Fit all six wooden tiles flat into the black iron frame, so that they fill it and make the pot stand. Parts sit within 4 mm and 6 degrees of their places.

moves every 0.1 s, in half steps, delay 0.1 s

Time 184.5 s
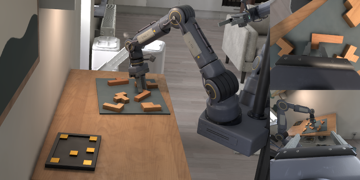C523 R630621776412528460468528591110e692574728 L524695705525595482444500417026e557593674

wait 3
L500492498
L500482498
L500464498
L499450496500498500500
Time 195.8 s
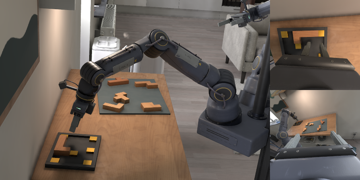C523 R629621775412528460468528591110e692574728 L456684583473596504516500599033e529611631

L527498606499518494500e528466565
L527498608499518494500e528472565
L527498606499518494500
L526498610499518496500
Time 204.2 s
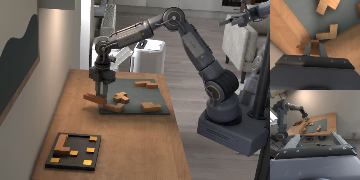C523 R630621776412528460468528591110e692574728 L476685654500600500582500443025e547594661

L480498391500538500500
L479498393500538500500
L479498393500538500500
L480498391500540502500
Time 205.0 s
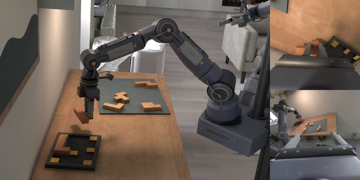C523 R630621775412528460468528591110e692574728 L466685608500600500538500408025e536600636

L481498395500538502500
L481498393500538500500
L482498400500534500500
L484500410500530502500
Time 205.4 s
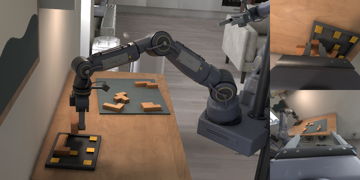C523 R630621775413528460468528591110e692574728 L462685585500600500511500401025e530610622

L490502440500522502500
L494506464500514500500
L498510486
L501514494
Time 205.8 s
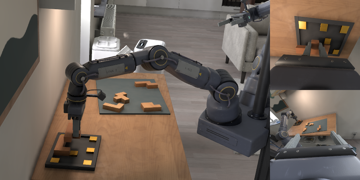C523 R629621775413528460468528591110e692574728 L459687573500600500497500400025e527621612

L502512500
L502510500
L502508502
L502504502
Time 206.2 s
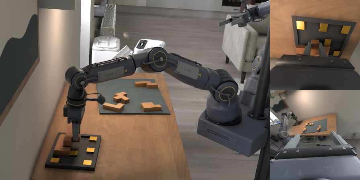C523 R629621775413528460468528591110e692574728 L459690573500600500497500400025e527623611

L502500500
hold
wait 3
L504496503
hold
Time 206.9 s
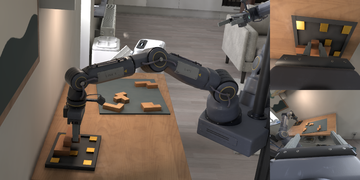C523 R629621775413528460468528591110e692574728 L459690573500600500497500400025e527623611

L504496501
hold
hold
L502498500
L502502500500502502500
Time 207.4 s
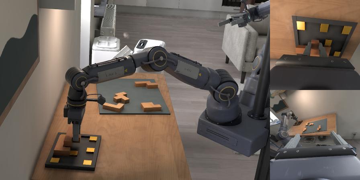C523 R629621775413528460468528591110e692574728 L459690574500600500497500400025e527622612

L502506500497502504500
L502506498
L502506498
L502508498
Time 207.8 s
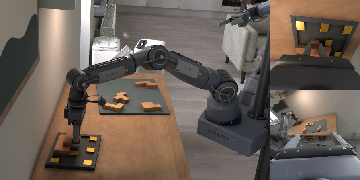C523 R629621775413528460468528591110e692574728 L459692574499600499496499400025e527621613

L502510498
L502508498
L502506498
L502506500
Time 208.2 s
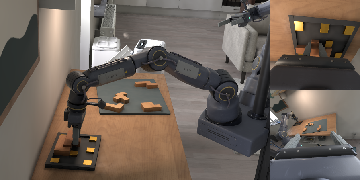C523 R629621775413528460468528591110e692574728 L459694573499600499496499400025e527622612

L502506500
L502506500
L502506500
hold
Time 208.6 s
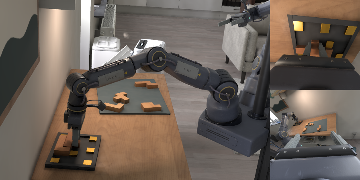C523 R629621775413528460468528591110e692574728 L459696573499600499496499400025e527623612

hold
L502500498500500500510
L502500498500500500507
hold
hold
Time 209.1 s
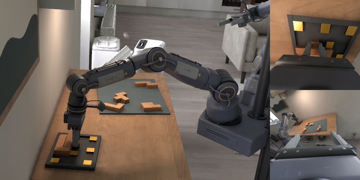C523 R629621775413528460468528591110e692574728 L459696573499600500496499400033e526623612

L502496500
L502490500
L504480501
L507462505
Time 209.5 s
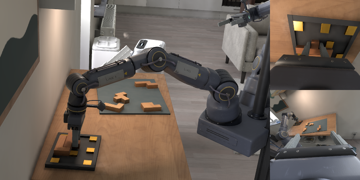C523 R629621775413528460468528591110e692574728 L459696574499600499496499400032e526623612

L514446514500500502500e513458520
L527446533499498504500e526428539
L542458552501494508500e542406550
L558474568500492510500
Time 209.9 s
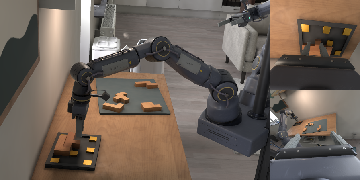C523 R629621775413528460468528591110e692574728 L463686579497600499497499400032e530614617

L567490576500492510536
L568498580500494510500
L568500580501494508500
L570498580501492508500
